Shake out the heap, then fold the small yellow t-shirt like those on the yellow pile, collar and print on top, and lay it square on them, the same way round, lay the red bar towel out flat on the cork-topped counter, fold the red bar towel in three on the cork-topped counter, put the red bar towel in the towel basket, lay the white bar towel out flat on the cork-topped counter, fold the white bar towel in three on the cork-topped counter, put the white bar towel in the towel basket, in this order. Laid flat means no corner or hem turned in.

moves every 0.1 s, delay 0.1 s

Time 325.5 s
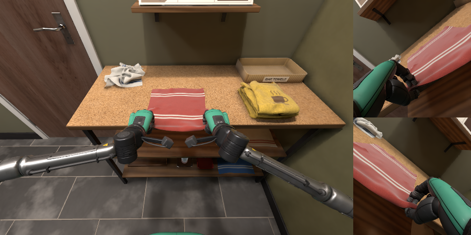C547 R529613344497590543495457590008t515533624i521557625m504556626r488548621l472553610e604584254 L475613343502591542496543410008t515465624i521444626m504440626r487450622l472446610e394567270 E500538

R500499499t500505500i500495500m500493499 L500500499t500495500i500508499m500506500l500506499
R500500499t500505500i500495500m500493499 L500500499t500494500i500508498m500507499
R500500499t500505500i500495499m500494499 L500500499t500493500m500508499r500501500
Rt500507499i500494498 Lt500495499i499503499m500503498
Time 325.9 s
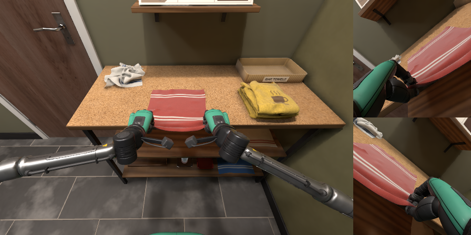C547 R528612343497590542495457590001t515536625i521553626m503550626r488547621l472549610e604584254 L476612343502590543496543410002t515464626i522449626m504444627r487453621l472451609e394567269 E500538

R500499500t500504499i500497499m501497499 Lt501482494i498510496m500507497
Rt501517494i499491497m501494497 L499501500t503469486i497517492m500510495
Rt503529488i499484494m501491495 Lt505461480i497522489m501512494
Rt504536482i498479490m501488493 Li497521490m501511495
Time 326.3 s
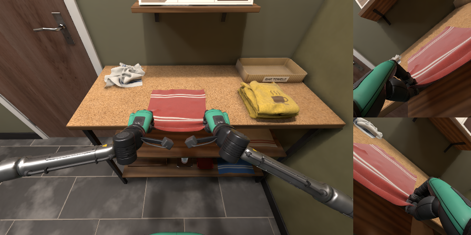C547 R528612343497590542495457590000t515538625i521552626m504549626r488547621l472549610e604584254 L475612343502591542496543410000t515462625i523450626m503446626r487453621l472451609e394567269 E500538

Lt504463481
Rt504533483i493481491
Ri496479490
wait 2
Ri497478490
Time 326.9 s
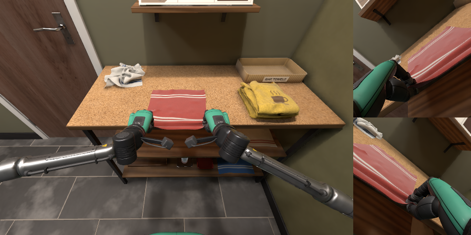C547 R528612343497590543495457590000t514541624i521553626m505550626r488547621l472549610e604584254 L476612343502590543496543410000t515462625i521450626m503447625r487453621l472451609e394567269 E500538

R500500501499500499500 L499499501
R500495500498500499500 L500495500498500500500
R500489499497500500500 L500489500497500500500
R500484499496500500500e502492509 L500483500496500500500
R500480498494500500500 L500480499495500500500
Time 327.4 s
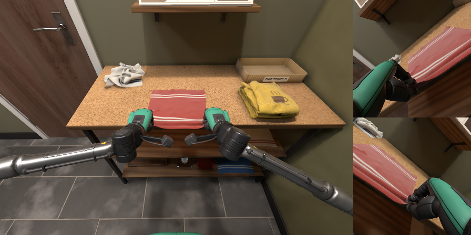C547 R528609342498592539495461592000t514541624i522552626m505550627r488547621l472549610e604583256 L476609342502592540496540408000t514462625i521450626m504447625r487453621l472451609e393564270 E500538

R500479499494500500500 L500479499494500500500
R500479499494500500500 L500479500494500500500
R500479500494500500500 L500479501494500500500
R499480501494500500500 L500479501494500501500
